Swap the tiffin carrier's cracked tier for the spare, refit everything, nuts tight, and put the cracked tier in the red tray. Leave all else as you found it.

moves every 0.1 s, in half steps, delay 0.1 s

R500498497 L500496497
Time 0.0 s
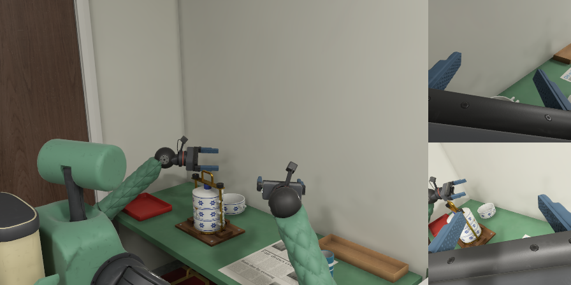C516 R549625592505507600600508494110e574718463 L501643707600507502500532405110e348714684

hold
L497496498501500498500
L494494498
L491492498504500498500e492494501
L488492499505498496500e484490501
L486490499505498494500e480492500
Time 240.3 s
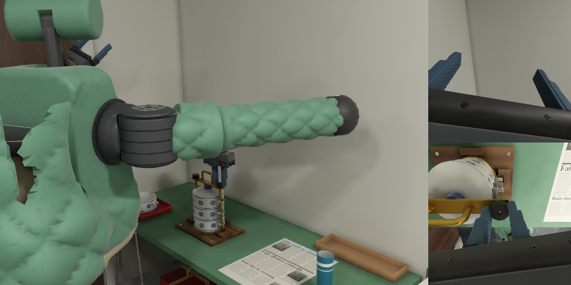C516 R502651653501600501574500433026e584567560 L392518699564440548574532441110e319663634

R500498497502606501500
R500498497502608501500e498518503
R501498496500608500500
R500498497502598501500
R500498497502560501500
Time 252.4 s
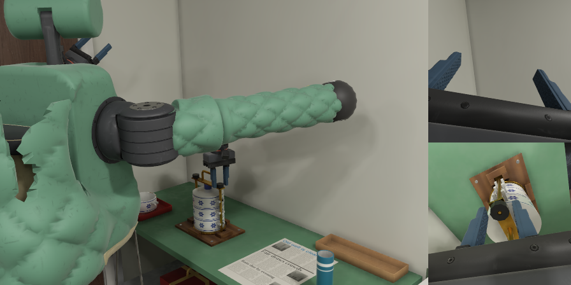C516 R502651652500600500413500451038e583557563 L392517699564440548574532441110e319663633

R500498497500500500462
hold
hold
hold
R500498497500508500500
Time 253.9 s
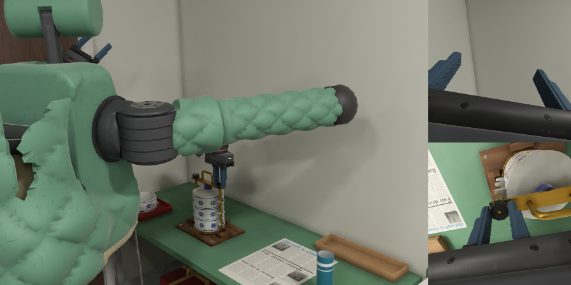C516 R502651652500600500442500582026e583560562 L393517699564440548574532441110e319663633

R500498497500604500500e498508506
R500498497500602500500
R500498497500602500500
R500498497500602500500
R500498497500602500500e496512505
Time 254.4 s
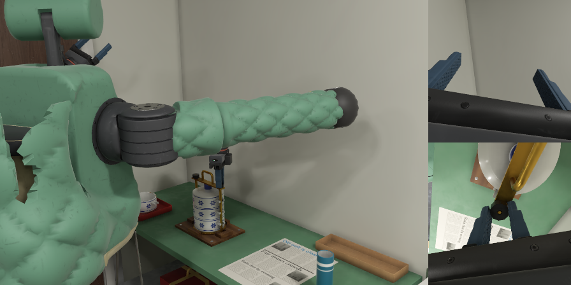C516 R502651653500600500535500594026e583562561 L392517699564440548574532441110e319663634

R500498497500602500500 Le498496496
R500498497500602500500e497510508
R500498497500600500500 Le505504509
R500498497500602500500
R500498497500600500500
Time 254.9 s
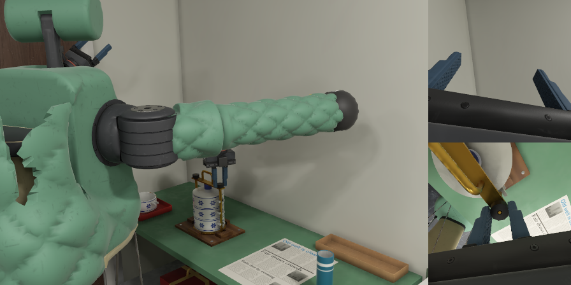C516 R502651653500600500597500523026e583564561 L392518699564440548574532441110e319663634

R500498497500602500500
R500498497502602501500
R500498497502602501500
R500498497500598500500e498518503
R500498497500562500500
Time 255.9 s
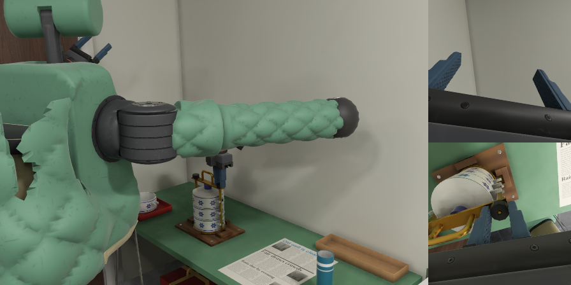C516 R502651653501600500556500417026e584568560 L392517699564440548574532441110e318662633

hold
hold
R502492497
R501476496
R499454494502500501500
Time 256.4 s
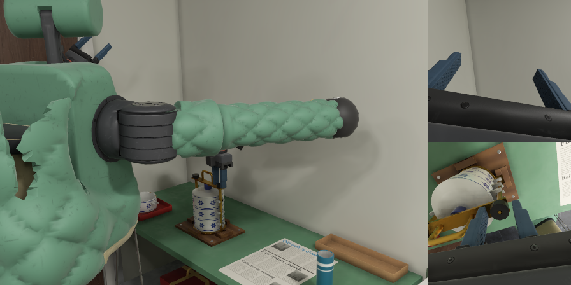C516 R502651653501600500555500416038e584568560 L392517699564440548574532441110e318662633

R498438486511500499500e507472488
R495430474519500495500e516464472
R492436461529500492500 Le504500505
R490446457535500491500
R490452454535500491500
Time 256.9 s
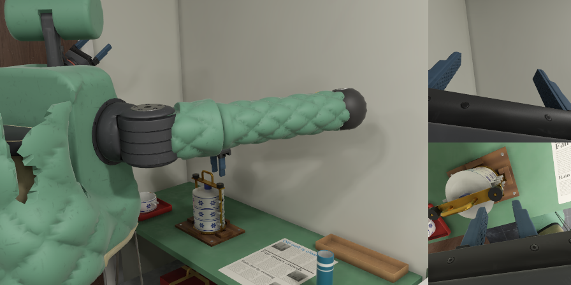C516 R501636648504599514555509417038e588560553 L392518699564440548574532441110e319663634

R490458454535500491500
R490454457536500492500
R490456457533500493500
R491460463530500493500
R493468470522500494500
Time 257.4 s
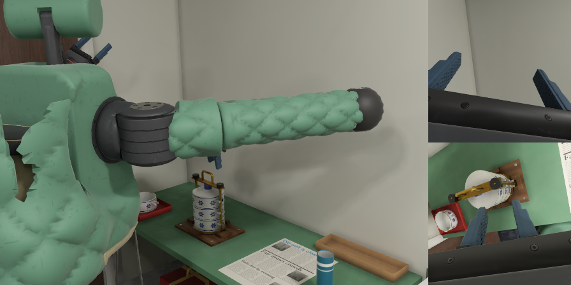C516 R498624636512588546557532424038e593559538 L393517699564440547574532441110e319663633

R495482481512500497500
hold
hold
hold
hold
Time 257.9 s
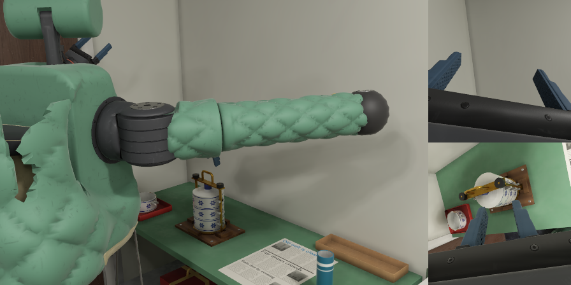C516 R497620632514582555557539428038e594560534 L393517699564440548574532441110e319663633

hold
hold
hold
hold
hold
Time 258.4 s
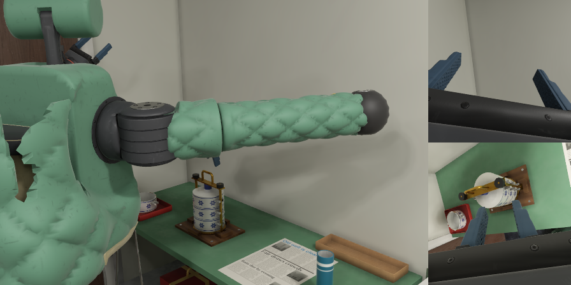C516 R497620632514582555557539428038e594560534 L393517699564440547574532441110e319663633

hold
hold
hold
hold
hold
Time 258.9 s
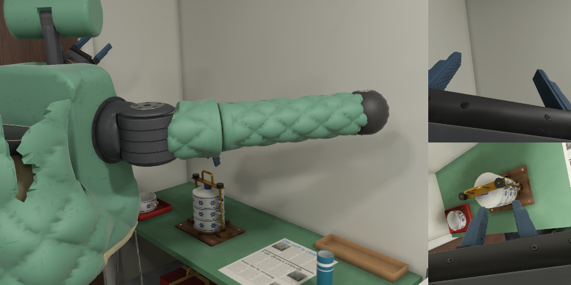C516 R497620632514582555557539428038e594560534 L393517699564440548574532441110e319663633

done
